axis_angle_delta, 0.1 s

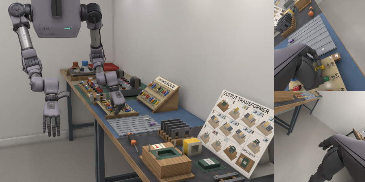R 621 -38 901, 0 -1 -100, 100 0 0, 96, tips 15 -12 123, 26 105 124, 5 106 125, -16 106 122, -40 102 103. L 238 319 828, -24 -6 -97, -91 -33 24, 0, tips 15 -36 108, 22 -56 110, 5 -45 63, -12 -43 55, -28 -40 51. Base. Camera 2176 -24 1516, -94 23 -27, 24 97 1

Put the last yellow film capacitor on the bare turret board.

left position: 0.0 0.0 0.0; gripper: 0.1; thumb: 0.0 0.1 0.0; index: 0.0 -0.1 0.0; middle: 0.0 0.0 0.0; ring: 0.0 0.1 0.1; little: 0.0 0.0 0.0
base: 0.0 0.0 0.0
